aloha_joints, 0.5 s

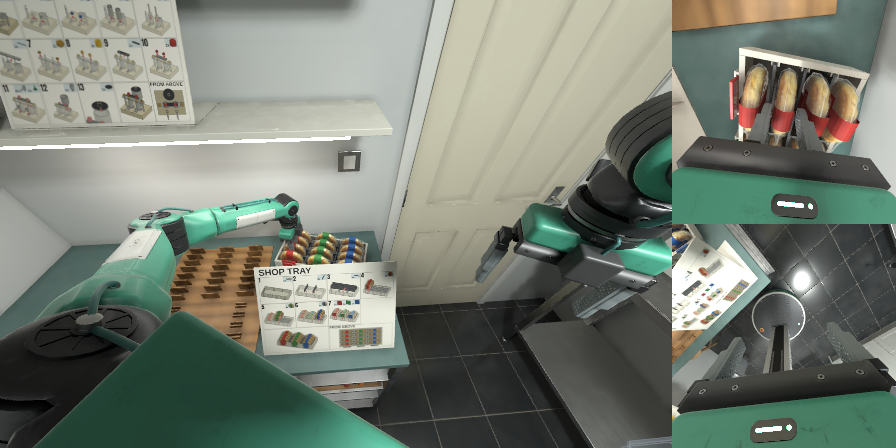R joints 108 41 -81 126 -67 98 -92, 403 -131 524, 0 0 -100, 0 -100 0, 110. L joints 54 54 -72 72 74 -72 -57, 620 474 98, 0 0 -100, 97 26 0, 32. Torso joints 873. Base. Head 26 43. Camera 131 38 809, 65 32 -68, 44 -90 0
[0.936, 0.939, -1.265, 1.261, 1.284, -1.252, -0.999, 0.29, 1.888, 0.712, -1.416, 2.206, -1.161, 1.711, -1.598, 1.00, 0.873, 0.000, 0.000, 0.000, 0.455, 0.750]

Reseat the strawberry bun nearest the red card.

[0.938, 1.030, -1.245, 1.438, 1.284, -1.304, -0.917, 0.29, 1.888, 0.712, -1.416, 2.207, -1.161, 1.711, -1.598, 1.00, 0.873, 0.000, 0.000, 0.000, 0.453, 0.749]
